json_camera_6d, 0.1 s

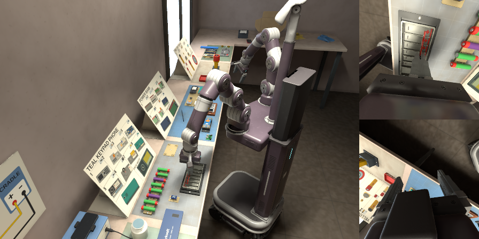R 447 -330 1981, -11 54 83, 34 81 -48, 94. L 53 257 1287, 3 82 57, -97 -11 21, 2. Base. Camera 1795, -2 -83 -56
{"right": {"position": [0.447, -0.330, 1.981], "rotation": [0.934, -0.229, 0.275, 0.340, 0.807, -0.482], "gripper": 0.094}, "left": {"position": [0.053, 0.257, 1.287], "rotation": [-0.236, 0.560, -0.794, -0.971, -0.112, 0.209], "gripper": 0.002}, "base": [0.000, 0.000, 0.000]}

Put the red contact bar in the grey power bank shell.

{"right": {"position": [0.447, -0.330, 1.981], "rotation": [0.934, -0.230, 0.275, 0.340, 0.807, -0.482], "gripper": 0.094}, "left": {"position": [0.040, 0.262, 1.289], "rotation": [-0.226, 0.595, -0.771, -0.973, -0.109, 0.201], "gripper": 0.000}, "base": [0.000, 0.000, 0.000]}
